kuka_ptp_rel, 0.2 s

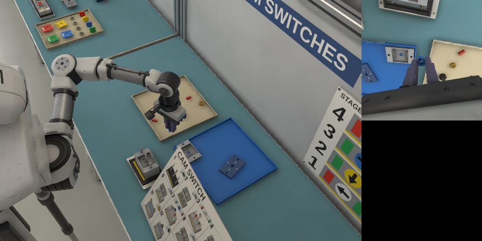R joints -78 105 80 117 -107 -92 -72, 645 125 118, 1 1 -100, -53 85 0, 17. Torso joints 639. Base. Camera 402 -658 1153, 22 60 -77, 94 -34 0

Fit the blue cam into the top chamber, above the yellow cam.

PTP_REL {A1 -3.39, A2 3.36, A3 -2.57, A4 7.33, A5 -4.30, A6 2.10, A7 -22.12}
GRIP(13.2)
SET_torso({t1 -1.1})
